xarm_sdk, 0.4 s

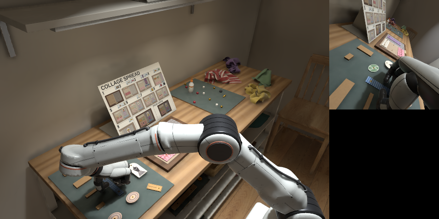R 639 244 20, 8 0 -100, -1 -100 0, 10, tips 24 44 155, 25 89 157, 9 62 106, -14 57 94, -30 56 85. Base. Camera 76 600 790, 54 -64 -54, -75 -66 3
arm.set_servo_cartesian([639.2, 243.8, 19.7, -179.9, -4.4, -0.6])
arm.set_gripper_position(61)
arm.move_thumb(24.5, 44.2, 154.6)
arm.move_index(25.2, 88.9, 156.6)
arm.move_middle(8.8, 61.7, 105.5)
arm.move_ring(-14.2, 57.3, 93.8)
arm.move_little(-30.4, 55.6, 84.6)
base.move(0.0, 0.0, 0.0)

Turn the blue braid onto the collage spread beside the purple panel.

arm.set_servo_cartesian([638.9, 243.8, 6.1, -179.8, -4.4, -0.6])
arm.move_thumb(24.4, 44.3, 154.6)
arm.move_index(25.1, 89.0, 156.6)
arm.move_middle(8.8, 61.8, 105.7)
arm.move_ring(-14.3, 57.3, 93.4)
arm.move_little(-29.5, 55.8, 84.3)
base.move(-0.1, -0.1, 0.0)
